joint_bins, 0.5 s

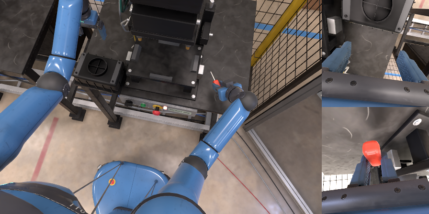R joints 28 20 81 35 -80 -59, 622 -360 1016, 55 35 -76, -53 85 2, 25. L joints 0 49 65 0 -114 0, 682 216 1153, 0 0 -100, 0 100 0, 94. Torso joints 830. Camera 163 -186 1969, 30 6 -95, 20 -98 0

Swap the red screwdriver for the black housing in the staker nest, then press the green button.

133 135 77 134 164 100 0 128 128 129 128 128 128 255 128
